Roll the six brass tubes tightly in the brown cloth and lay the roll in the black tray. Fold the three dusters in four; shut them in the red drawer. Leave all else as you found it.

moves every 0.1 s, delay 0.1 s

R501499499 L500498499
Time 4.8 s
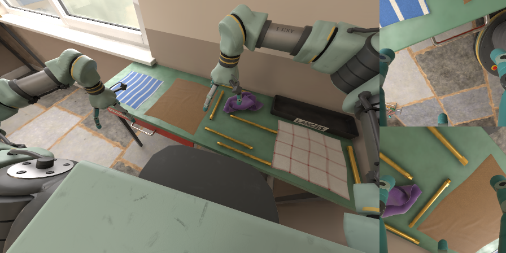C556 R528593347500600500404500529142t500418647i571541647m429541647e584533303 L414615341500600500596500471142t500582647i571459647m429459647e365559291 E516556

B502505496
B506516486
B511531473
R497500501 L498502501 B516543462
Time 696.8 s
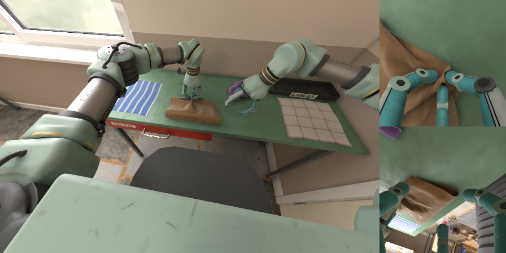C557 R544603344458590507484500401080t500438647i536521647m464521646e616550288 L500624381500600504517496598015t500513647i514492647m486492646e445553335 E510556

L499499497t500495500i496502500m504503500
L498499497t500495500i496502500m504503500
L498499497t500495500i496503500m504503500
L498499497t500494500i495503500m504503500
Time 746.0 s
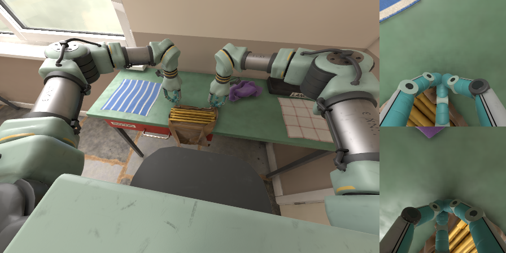C557 R530621363500600503484503401000t500495648i505503648m491504648e578546312 L476621372500600504517496598000t500506646i507495647m493495648e417550331 E510556

hold
hold
hold
hold
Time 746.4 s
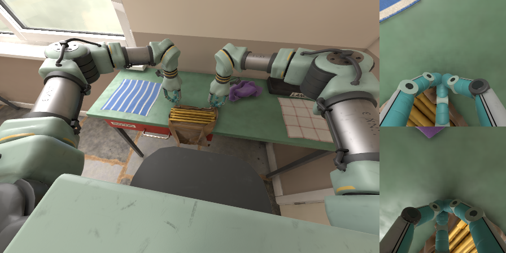C557 R530621363500600503485503401000t500495648i505503648m491504648e578546312 L476621372500600504517496598000t500506646i507495647m493495648e417550331 E510556

hold
hold
hold
hold
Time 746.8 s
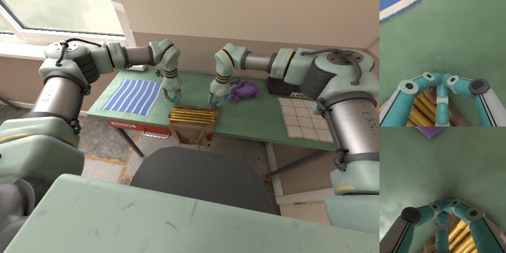C557 R530621363500600503485503401000t500495648i505503648m491504648e578546312 L476621372500600504517496598000t500506646i507495647m493495648e417550331 E510556

hold
hold
hold
Li494503497
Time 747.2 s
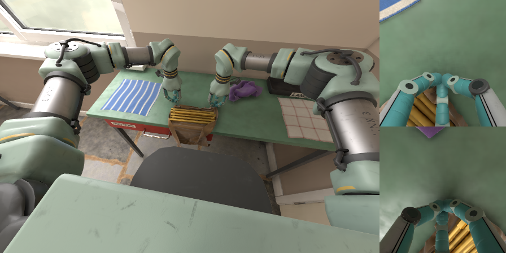C557 R530621363500600503485503401000t500495648i505503648m491504648e578546312 L476621372500600504517496598000t500506646i507495647m493495648e417550331 E510556

hold
hold
hold
hold
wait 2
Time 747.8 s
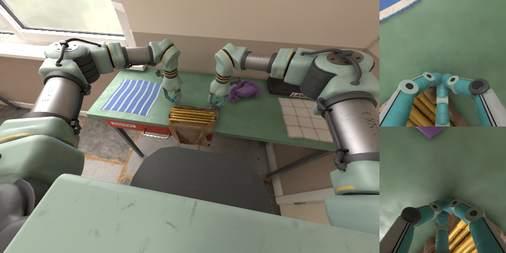C557 R530621363500600503485503401000t500495648i505503648m491504648e578546312 L476621372500600504517496598000t500506646i507495647m493495648e417550331 E510556

hold
L501497498
L502495498t500502500i498500499m502500498
L503491497t500512501i508495500m492495499
L503489497t500520501i516490500m485490500
L504488496t500519500i517490500m484490500
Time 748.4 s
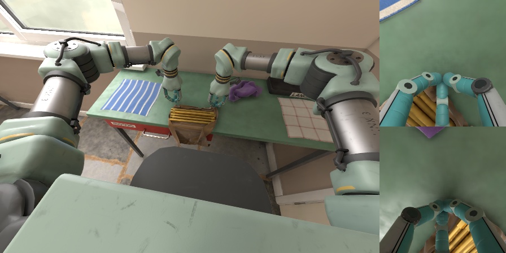C557 R530621363500600503485503401000t500495648i505503648m491504648e578546312 L476619371500600504517496598007t500513646i509493647m491494647e418549331 E510556

L505489496t500511500i512493500
L506492494i505497500m495497500
L507494493i501500500m498500500
L508496491t500499500
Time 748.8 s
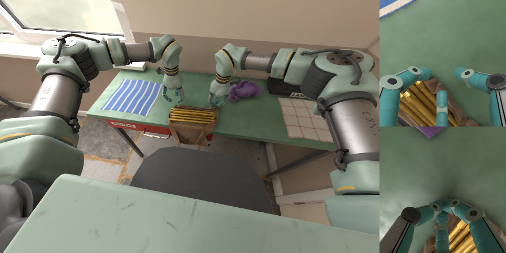C557 R530621363500600503485503401000t500495648i505503648m491504648e578546312 L478617370500600504517496598038t500528646i523485647m477485647e418547331 E510556

L508497491
L508498492
L506499493i500501500
L504501495t500499500m501501499
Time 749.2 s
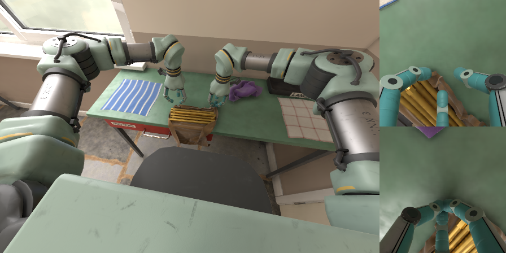C557 R530621363500600503484503401000t500495648i505503648m491504648e578546312 L480616368500600504517496598037t500527646i523486647m477486647e419547332 E510556

L502504497
L501508498
L500511499
L500513499
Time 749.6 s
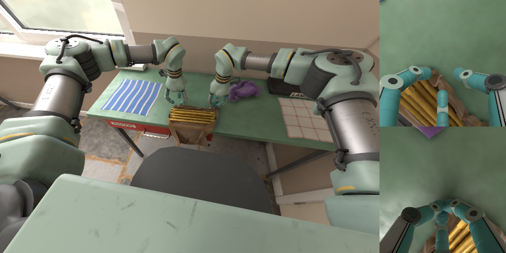C557 R530621363500600503485503401000t500495648i505503648m491504648e578546312 L481618367500600504517496598036t500526646i523487647m478487646e419548332 E510556

L500513499
L500512499
L500509499
L500505499
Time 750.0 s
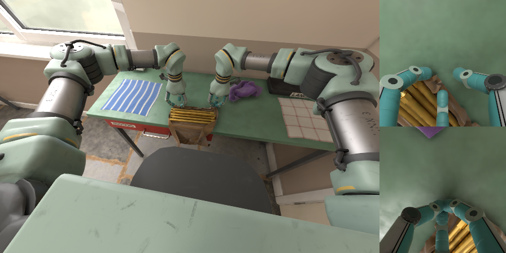C557 R530621363500600503485503401000t500495648i505503648m491504648e578546312 L481622367500600504517497599036t500526646i523487647m478487646e420551332 E510556

hold
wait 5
Lm500500501
Lt500497501i496503500m502502501
Lt500496500i495503499m503502500
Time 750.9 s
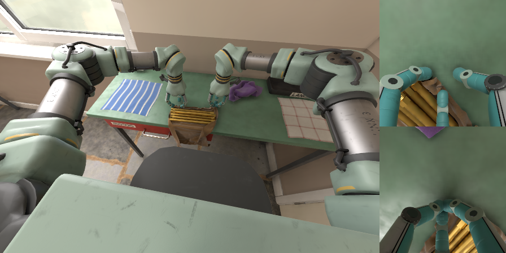C557 R530621363500600503484503401000t500495648i505503648m491504648e578546312 L481623367500600504517496598036t500526646i523487647m478487646e420552332 E510556

L500499498t500495500i495503500m504502500
L500499497t500494500i495503500m505502500
Lt500495500i496502500m504502500
L500499497t500495500i495503500m504502500
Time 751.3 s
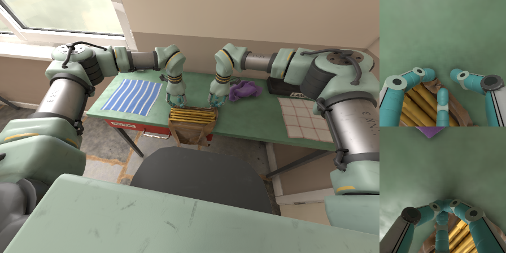C557 R530621364500600503484503401000t500495648i505503648m491504648e578546312 L481623367500600504517496598025t500520647i518490647m482490647e419552332 E510556

Lt500495500i495503500m504502500
L500499497t500495500i495503500m504502500
Lt500495500i495503500m504502500
L500499497t500495500i495503500m504502500
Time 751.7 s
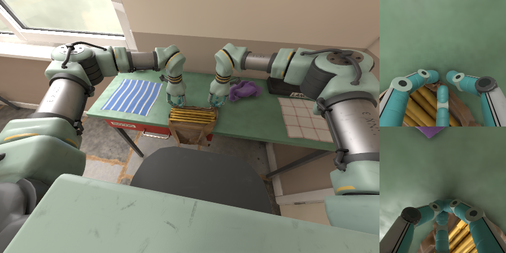C557 R530621364500600503485503401000t500495648i505503648m491504648e578546312 L481623367500600504517496598014t500514647i513493647m486492647e419552332 E510556

Lt500495500i495503500m504502500
L499499497t500495500i495503500m504502500
Lt500495500i494503499m504503500
Lt500495500i494503499m505503500
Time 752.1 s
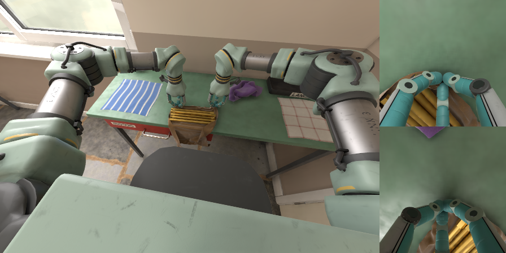C557 R530621364500600503485503401000t500495648i505503648m491504648e578546312 L481623366500600504517496598003t500508647i508496648m490494647e419552332 E510556

L500499497t500494500i493503499m505503500
L500500497t500493499i493504498m506503499
Lm508503499
Lm509504498
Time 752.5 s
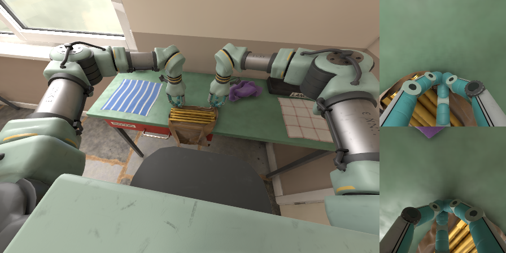C557 R530621364500600503484503401000t500495648i505503648m491504648e578546312 L480623366500600504517496598000t500507649i507497649m491496649e418551332 E510556

Lt500490495i488506494m510505495
Lt500479488i474514482m523512483
Lt500470478i462520466m534519468
Lt500466474i458523458m538521461
L500501498
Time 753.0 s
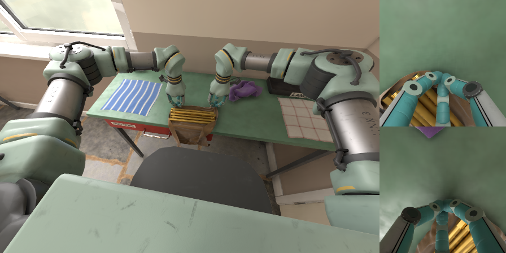C557 R530621364500600503485503401000t500495648i505503648m491504648e578546312 L480623366500600504517496599000t500504648i507497650m493497648e418551332 E510556

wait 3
L500500499
L499499500
L498498502
L497496504
L496496506
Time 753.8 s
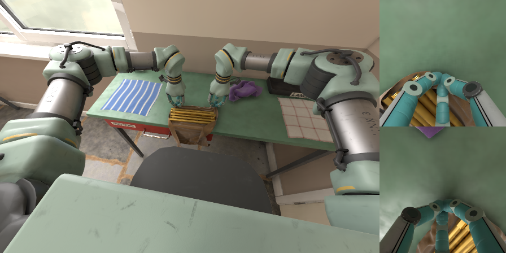C557 R530621364500600503485503401000t500495648i505503648m491504648e578546312 L480623366500600504517496598000t500503648i506496649m494496648e418551332 E510556

L496495508
L496496508
L497497509
R501499500 L497498508
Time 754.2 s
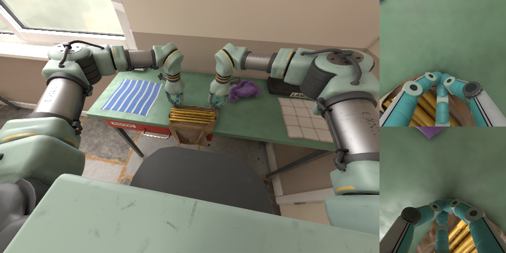C557 R530621363500600503484503401000t500495648i505503648m491504648e578546312 L479622368500600504517496599000t500503648i506496649m494496648e418551332 E510556

R501499502 L497499509
R502499505 L497499509
R503500506 L497499509
R504500507 L498499509t500468475
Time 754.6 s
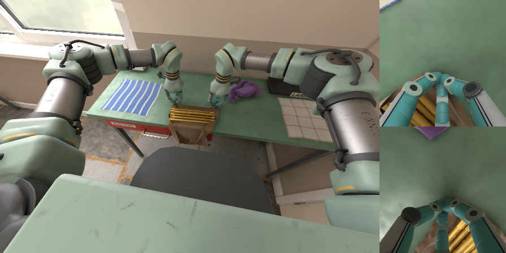C557 R530621364499600503485503401000t500495648i505503648m491504648e577546312 L478622371500600504517496598000t500503648i506496649m494496648e419551332 E510556

R504500508 L498499509
R504500508 L499499510
R504500508 L499499510
R504500508 L499498510
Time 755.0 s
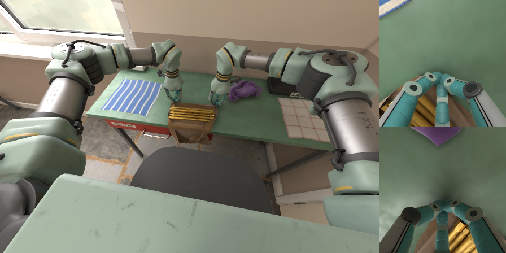C557 R531622367499600503484503401000t500495648i505503648m491504648e576547312 L477622374500600503517497599000t500503648i506496649m494496648e420551332 E510556

R504500508 L499498509
R504500508 L499498509m536523462
R504500507 L499499508
R503500506 L499499507
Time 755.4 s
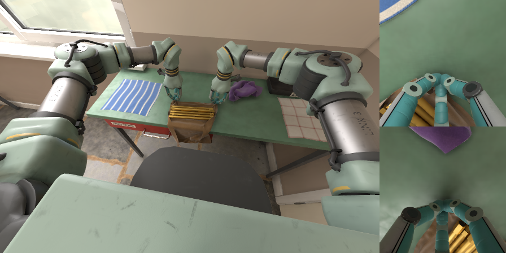C557 R532622370499600503484503401000t500495648i505503648m491504648e574548313 L477622378500600504517496598000t500503647i505495649m496495648e422551332 E510556

R503499505 L499499506
Lt500502499i499502497m501503499
Lm501502499
Lt500502499i499501498m501501499
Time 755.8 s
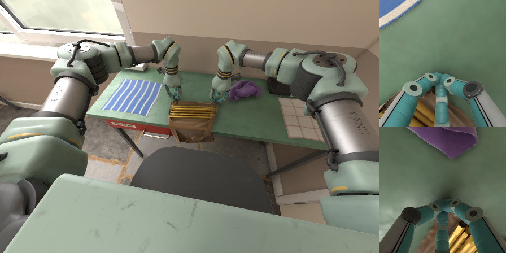C557 R533622372499600503485503401000t500495648i505503648m491504648e573548313 L476622380500600504517496599000t500504648i506496649m494495648e423551333 E510556

Lt500495497i491504495m508504495
Lt500496497i493503496m507503496
Li492503496
Li493503496
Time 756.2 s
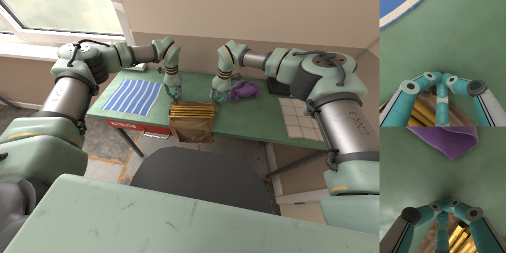C557 R533622372499600503485503401000t500495648i505503648m491504648e573548313 L476622380500600504517496598000t500506647i507496648m494496648e423551333 E510556

hold
hold
hold
hold
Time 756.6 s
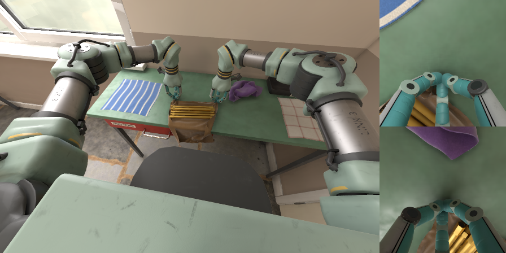C557 R533622372499600503485503401000t500495648i505503648m491504648e573548313 L476622380500600504517496598000t500506646i507496648m494496648e423551333 E510556

hold
hold
Lt500497498
hold
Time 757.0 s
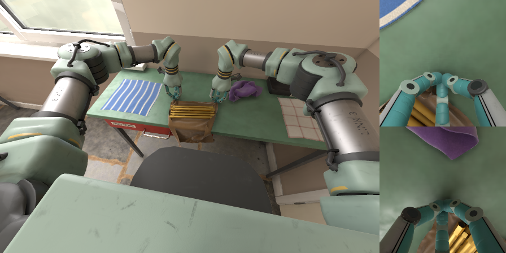C557 R533622372500600503485503401000t500495648i505503648m491504648e573548313 L476622380500600504517496598000t500506646i507496648m494496648e423551333 E510556

Lm506502497
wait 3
Li494502496
hold
Li494502497
Lm505502497
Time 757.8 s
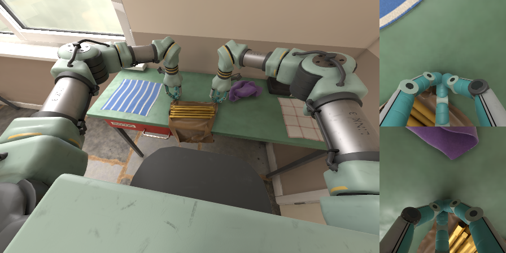C557 R533622372499600503484503401000t500495648i505503648m491504648e573548313 L476622380500600504517496598000t500506646i507496648m494495647e423551333 E510556

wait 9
L501497497
L503495495
L504493492
L506491489t500498498
L506491488
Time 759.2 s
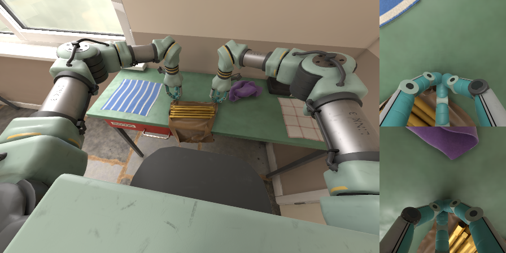C557 R533622372500600503484503401000t500495648i505503648m491504648e573548313 L477621379500600504517496598000t500506646i507496648m494495647e423551333 E510556

L507492487
L506495486
L506499485t500497499
L505502484
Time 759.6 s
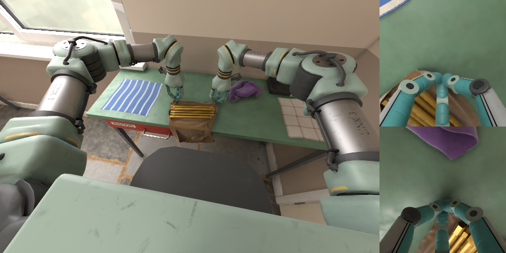C557 R533622372499600503484503401000t500495648i505503648m491504648e573548313 L479619375500600504517496598000t500507645i507496648m494496647e422549333 E510556

L505504485
L505507487
L504509491t500482492i477512486m518510487
L502510494t500472483i466519471m530517473
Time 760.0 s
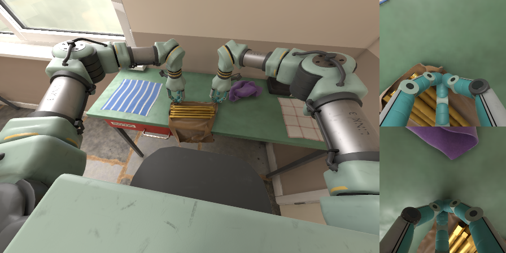C557 R533622372499600503484503401000t500495648i505503648m491504648e573548313 L480621371500600504517496598000t500507646i507496648m494496647e421550332 E510556

L501508497t500467478i461523462m536521464
L501505498i461524461
hold
hold
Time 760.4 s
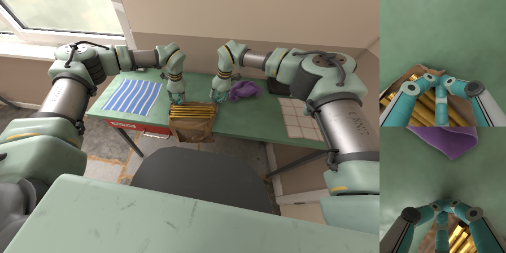C557 R533622372499600503484503401000t500495648i505503648m491504648e573548313 L481623371500600504517496598000t500502646i505495648m495494647e421552332 E510556

Lt500469477
Lm536523464
hold
L500503500
L500503501
L500503504
L500503506
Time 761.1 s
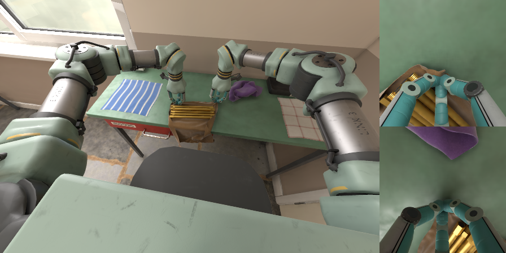C557 R533622372499600503484503401000t500495648i505503648m491504648e573548314 L481623371500600504517496598000t500502646i505494648m495494647e422552333 E510556

L500503509
L500503510
L499503511
R500499499 L500503510
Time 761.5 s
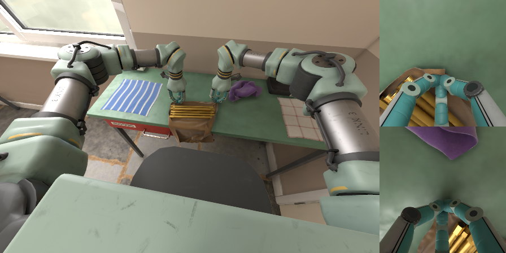C557 R533622372499600503484503401000t500495648i505503648m491504648e573548314 L481623374500600504517496599000t500502646i504494648m495494647e423552333 E510556

L499503510
L500503510
R501499500 L499503511
R501499502 L500503511
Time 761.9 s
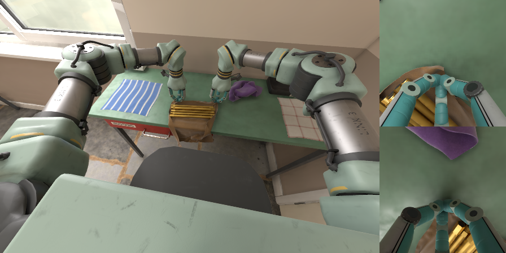C557 R533622373499600503484503401000t500495648i505503648m491504648e573548314 L481623377500600504517496598000t500502646i504494648m494494647e425552334 E510556

R501499504 L500503511
R502500506 L500503511
R502500508 L499503511
R503499510 L499503511
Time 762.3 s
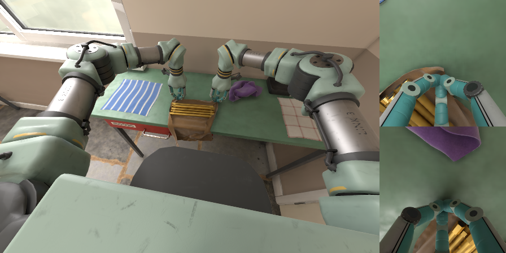C557 R533622374499600503485503401000t500495648i505503648m491504648e572549314 L481623380500600503517497599000t500502646i504494648m494494647e428552334 E510556

R503499510 L499503511
R503499510 L499503511
R503499510 L499503510
R503499510 L499503510
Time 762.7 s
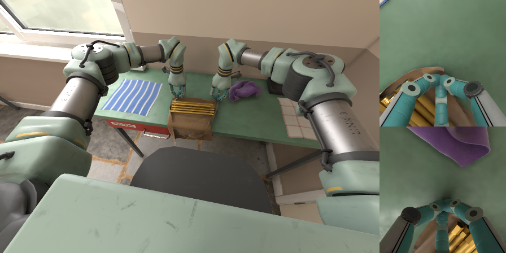C557 R534623377499600503484503401000t500495648i505503648m491504648e568550315 L482623384500600503517497599000t500502646i504494648m494494647e430552334 E510556

R503499510 L499503510
R503499509 L499503511
R503499509 L499503510
R503499507 L499503509
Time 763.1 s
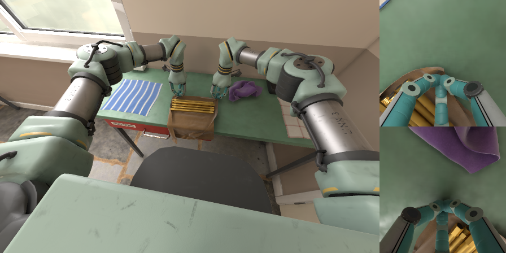C557 R535623381499600503485503401000t500495648i505504647m491504648e564551315 L482623387500600503517497599000t500502646i504494648m494494647e433553335 E510556

R502500505
L499503503
hold
hold
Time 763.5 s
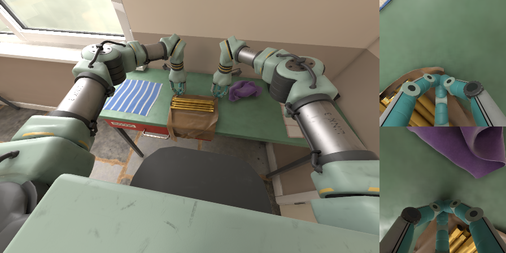C557 R535623383499600503484503401000t500495648i505504648m491504648e561552316 L482623390500600503517497599000t500502646i504494648m494494647e436553335 E510556

hold
hold
hold
hold
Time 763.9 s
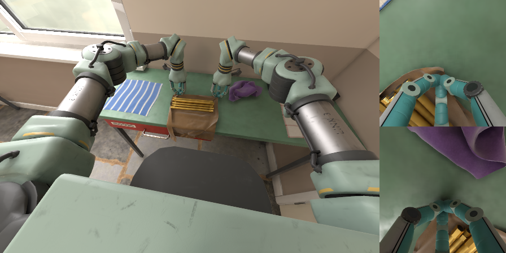C557 R535623383499600503484503401000t500495648i505504648m491504648e561552316 L482623390500600503517497599000t500502646i504494648m494494647e436553335 E510556

hold
hold
hold
hold
